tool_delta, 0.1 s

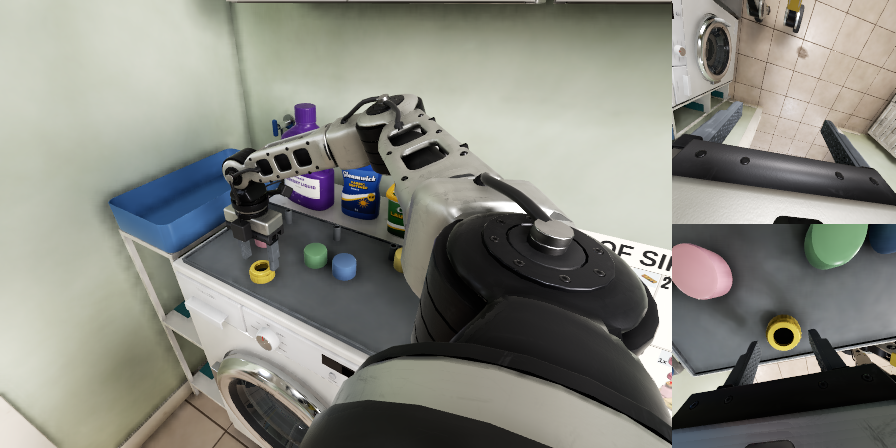R -163 456 535, 0 100 0, 87 0 -50, 66. L -365 63 -60, 0 100 0, -45 0 -89, 110. Base. Head -63 34. Camera 513, 0 56 83, 100 0 0

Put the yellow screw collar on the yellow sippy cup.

R500501520500500500500
